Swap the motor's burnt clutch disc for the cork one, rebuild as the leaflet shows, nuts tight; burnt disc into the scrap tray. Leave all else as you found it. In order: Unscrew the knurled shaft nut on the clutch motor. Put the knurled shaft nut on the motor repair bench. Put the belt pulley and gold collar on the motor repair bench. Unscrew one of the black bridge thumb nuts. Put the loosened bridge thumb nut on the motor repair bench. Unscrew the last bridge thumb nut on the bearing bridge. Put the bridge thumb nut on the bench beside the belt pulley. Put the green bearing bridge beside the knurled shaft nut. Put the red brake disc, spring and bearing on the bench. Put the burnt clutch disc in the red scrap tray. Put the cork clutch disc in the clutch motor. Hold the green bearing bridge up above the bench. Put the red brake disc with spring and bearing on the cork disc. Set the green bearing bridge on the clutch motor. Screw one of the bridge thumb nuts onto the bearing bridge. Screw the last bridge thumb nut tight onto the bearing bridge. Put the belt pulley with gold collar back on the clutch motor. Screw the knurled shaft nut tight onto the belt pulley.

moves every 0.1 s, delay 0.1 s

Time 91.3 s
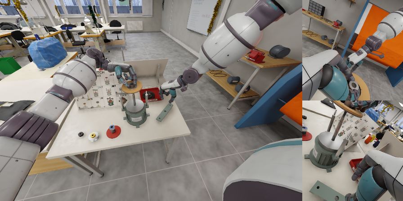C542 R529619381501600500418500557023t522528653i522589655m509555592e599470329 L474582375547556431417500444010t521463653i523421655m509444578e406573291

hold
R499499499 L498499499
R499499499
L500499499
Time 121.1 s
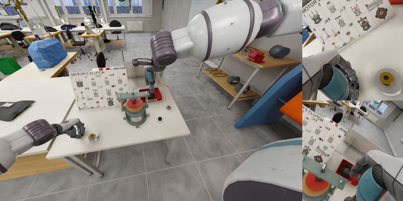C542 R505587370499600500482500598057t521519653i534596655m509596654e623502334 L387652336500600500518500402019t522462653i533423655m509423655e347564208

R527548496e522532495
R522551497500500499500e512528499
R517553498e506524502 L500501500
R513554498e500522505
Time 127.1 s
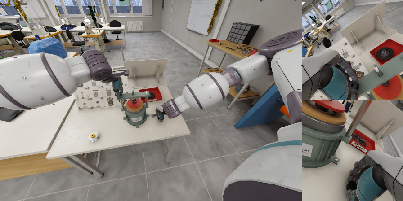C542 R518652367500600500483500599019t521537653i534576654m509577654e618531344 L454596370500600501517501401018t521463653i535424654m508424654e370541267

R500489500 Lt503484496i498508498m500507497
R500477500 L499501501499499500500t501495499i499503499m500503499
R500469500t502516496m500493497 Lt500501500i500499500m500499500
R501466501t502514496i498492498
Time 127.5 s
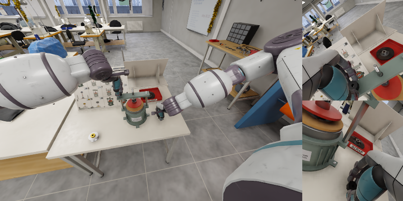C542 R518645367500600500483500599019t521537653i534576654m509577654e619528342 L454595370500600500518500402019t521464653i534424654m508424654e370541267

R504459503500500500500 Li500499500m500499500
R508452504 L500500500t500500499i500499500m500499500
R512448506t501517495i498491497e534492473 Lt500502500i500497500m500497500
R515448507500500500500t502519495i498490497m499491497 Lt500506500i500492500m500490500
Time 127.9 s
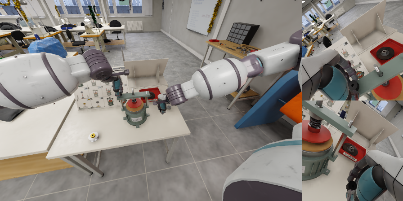C542 R521627368500600500483500599019t522537653i534576655m509576654e628522335 L454596370500600500518500402023t521466653i535422654m508423654e371541267

R517449508t502521493i498488496m499490496 Lt500510500i499488500m500487500
R518449510 Lt501507500i499491500m501491500
R520449511500500500500
R520450511
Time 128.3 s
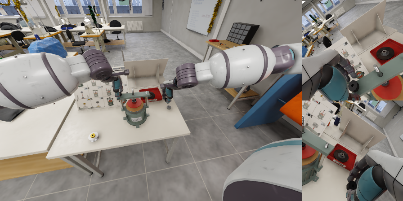C542 R528605372500600500483499599018t522538652i533576655m509576654e642523323 L454596370500600500518500402043t521474653i534411654m509411654e370541267

R521451511
R521453511
R518460509
R514470507
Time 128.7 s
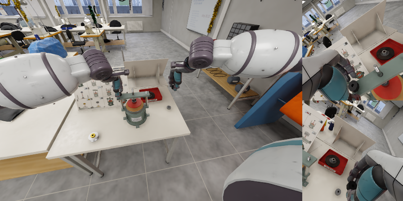C542 R538583377499600500483499599018t522538652i533576655m509576654e653529311 L454596370500600500518500402044t521474653i534410654m509410654e370541267

R508483505
Rt501518495i498489497m500492497
Rt501513497i499492498m500494498
hold
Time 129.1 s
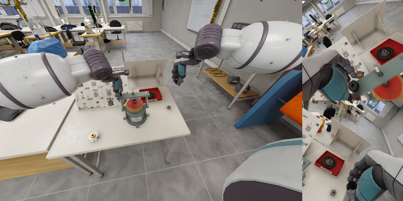C542 R540579378500600500483500599019t521537652i533576655m509576654e654530310 L454596370500600500518500402044t521474653i534410654m509410654e371541267

L498500502
L489500512
L481500523
L483500526
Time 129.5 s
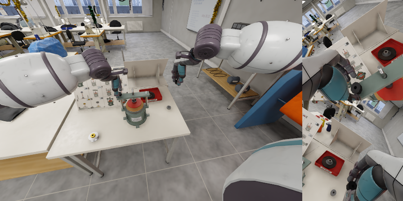C542 R540579378500600500483500599019t521537653i534576655m509576654e654530310 L451596374500600500518500402046t521476653i534410654m509410654e370541268

L492500524t501494500e507498508
L506501519t503492500e510497512
L517500513t503493500
L524501501t504496500
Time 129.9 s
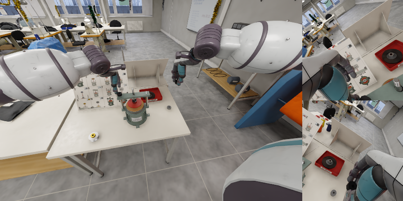C542 R540579378500600500483500599019t521537653i534576655m509576654e654529310 L449595382500600499518499402042t518472653i534410654m509410654e374540270

L525500490t505500501
L519501481t505505501
L508502478t503510502
L495502481t500513502e489498488
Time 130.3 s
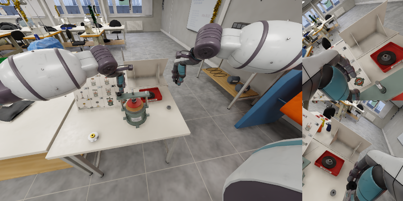C542 R540579378500600500483500599019t521537653i534576655m509576654e653529310 L457595377500600500518500402034t527465652i534410654m509410654e375541272

L483502488t496513502
L477501498t493510501
L475502507t490504500
L482501515t490496499
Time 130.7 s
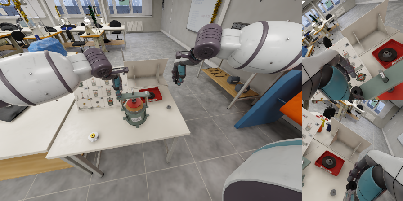C542 R540578378500600500483499599019t521537653i534576655m509576654e654530311 L450595376500600500518500402055t524486654i534410654m509410654e371541268

L492501520t494491499
L506500519t498490499
L517500513t500492499e513497514
L522500501t503493499e510496511
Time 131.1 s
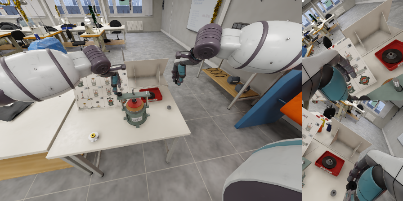C542 R540579378500600500483500599019t521537653i534576655m509576654e654529310 L450596383500600499518499402044t514475653i534410654m509410654e375541272

L524500490t506496500
L518501481t508502501
L510502478t508511503
L496503480t504517504
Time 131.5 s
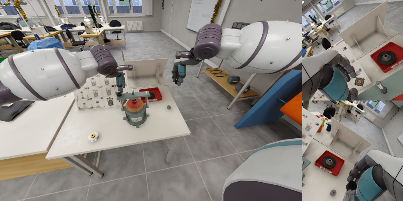C542 R540579378500600500483500599019t521537653i534576655m509576654e654529310 L457595379500600500518500402028t523458650i534410654m509410654e376541273

L484502486t498519503
L476501496t495516502e488498486
L474502506t490509500e492497490
L481501516t490500500
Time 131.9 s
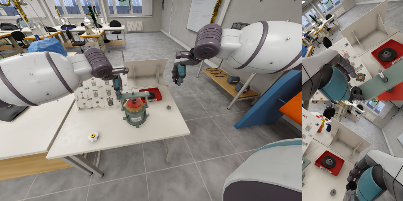C542 R540579378500600501483499599019t521537653i534576655m509576654e654530311 L450596376500600500518500402056t526486654i534410654m509410654e371541269

L491502520t492492499
Rt501514496i498491497 L506501518t496490499
L517500512t500489499
L522499501t503492500
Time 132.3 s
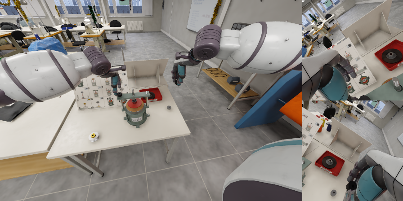C542 R540579378500600500483500599019t521537653i534576655m509576654e654529310 L450597383500600499518499402046t512477652i534410654m509410654e375542272

L524500491t508495501e506498507
L519501482t510502502e500498501
L511503477t510510502e494500494
L497503479t507517503e489501488
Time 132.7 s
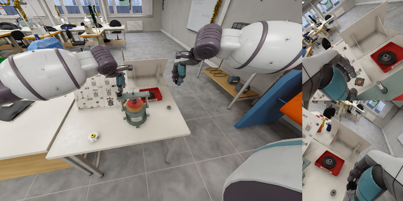C542 R540579377500600500483500599019t521537653i533576655m509576654e653529310 L457595378500600500517500402026t525457650i534410654m509410654e375540272

L484502485t501522504e487501485
L476502496t496518502e488502486
L474502506t491511501e492501491
L481503515t490501500e498500498
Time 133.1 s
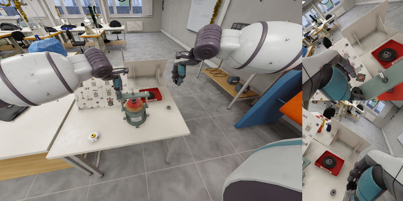C542 R540579378500600501483499599019t521537653i533576655m509576654e654530311 L450596376500600500518500402056t528487654i534410654m509410654e371541269

L491502520t491493499
L505500519t495489499
L516500513t500487499
L522499502t504488499
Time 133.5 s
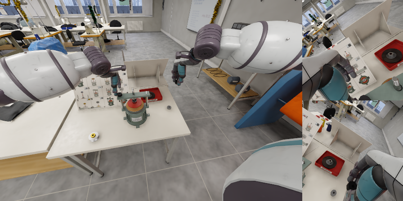C542 R540579378500600500483500599019t521537653i533576655m509576654e654529310 L450596383500600499517499402048t512479653i534410654m509410654e375541272

L525500491t509492500
L520501482t511500501e500498500
L511502477t510508503
L496502479t506514503
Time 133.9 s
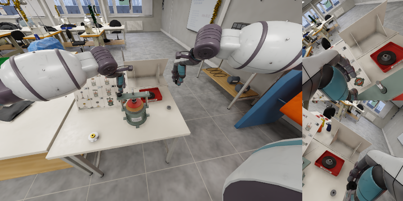C542 R540579378500600500483500599019t521537653i533576655m509576654e653529310 L457596378500600500517500402031t525461651i534410654m509410654e375541272

L483502486t500516503
L476502497t496513502
L474502507t491508501
L481501516t490499500e498498498
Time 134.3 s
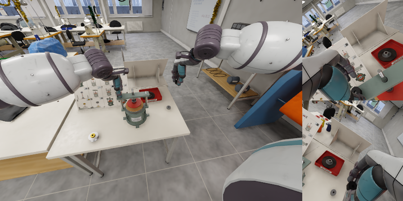C542 R540579378500600501483499599019t521537653i533576655m509576654e654530311 L450596376500600500518500402056t528487654i534410654m509410654e371542269

L490501520t491491499e504497505
L505501519t496487499
L515499514t499487499
L513491509t503489499
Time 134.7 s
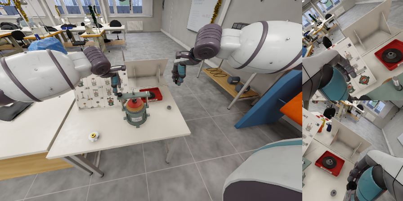C542 R540579378500600500483500599019t521537653i533576655m509576654e654529310 L449597382500600499518499402048t515479653i534410654m509410654e374541270

L507485503t507494500
L504487487t506498500
L504494472t503502500e489494488
L505499467e487496486
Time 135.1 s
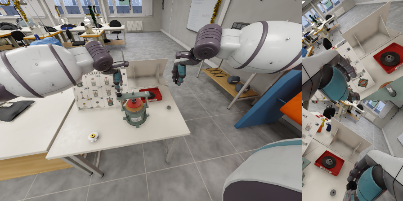C542 R540579378500600500483500599019t521537653i533576655m509576654e654529310 L452592378500600500518500402040t521471653i534410654m509410654e373539271

L505500471t500503500e490498488
L504501482
hold
hold
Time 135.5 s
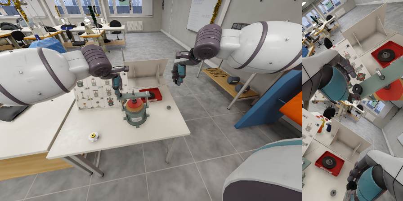C542 R540579378500600500483500599019t521537653i533576655m509576654e654530311 L454592371500600501518501402043t521473653i534410654m509410654e371539268

hold
hold
hold
L499500499
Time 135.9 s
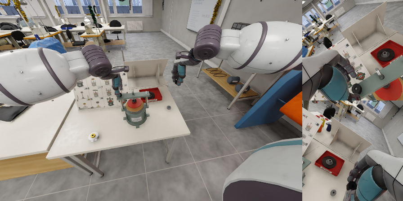C542 R540579378500600500483500599019t521537653i533576655m509576654e654529310 L454592371500600500518500402043t521473653i534410654m509410654e371539268

L499500499500498500500
L500500500500485500500
L501500500500472500500e515496518
L501501500500465500500
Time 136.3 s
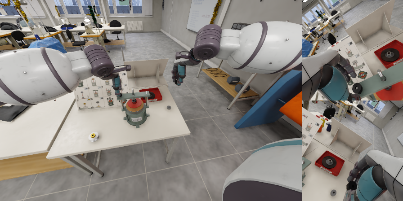C542 R540579378500600500483500599019t521537653i533576655m509576654e654529310 L454592370501600500538500407043t521473653i534410654m509410654e374538271

L501500501499463501500
L501499501499463501500e529498528
L501500500499466501500e529490526
L501500500500478502500
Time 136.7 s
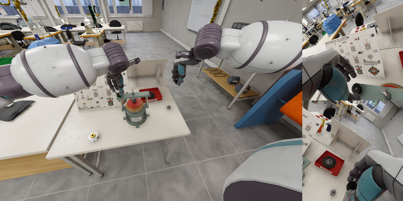C542 R540579378500600500483500599019t521537653i533576655m509576654e654529310 L454592370502600500575499434043t521473653i534410654m509410654e381538279

L501499500
hold
hold
L500507499500500500500t500498500i500503500m500503500e502491501
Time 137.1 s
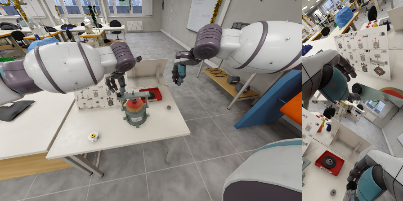C542 R540579378500600500483500599019t521537653i533576655m509576654e654529310 L454592370500600500583500445043t521473653i534410654m509410654e386536283

L500513499t500494500i500506500m500506500e501485500
L500512500t500491500i500509500m500509500e502491501
L500508500t500490500i500510500m500510500e500499500
Lt500491500i500510500m500510500
